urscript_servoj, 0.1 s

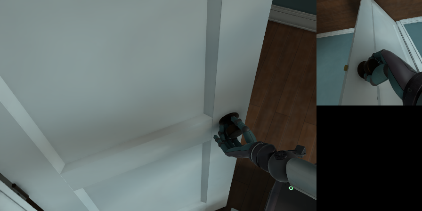R joints -46 67 -64 126 -5 1 -65, 395 -259 962, 2 -100 0, 36 1 -93, 24, tips 14 26 122, 22 70 124, 4 60 123, -12 61 122, -28 88 110. Torso joints 716. Camera 706 208 1969, -11 -52 -85, -94 34 -8
servoj([-0.8040, 1.1725, -1.1107, 2.1950, -0.0842, 0.0152, -1.1275])
rq_move(191)
set_thumb([0.014, 0.026, 0.122])
set_index([0.022, 0.070, 0.124])
set_middle([0.004, 0.060, 0.123])
set_ring([-0.012, 0.061, 0.122])
set_little([-0.028, 0.088, 0.110])
set_torso([0.716])

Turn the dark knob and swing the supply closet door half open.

servoj([-0.8054, 1.1756, -1.1096, 2.1960, -0.0829, 0.0216, -1.1264])
rq_move(130)
set_thumb([0.014, 0.008, 0.123])
set_index([0.022, 0.087, 0.125])
set_middle([0.004, 0.082, 0.124])
set_ring([-0.012, 0.081, 0.122])
set_little([-0.028, 0.099, 0.106])
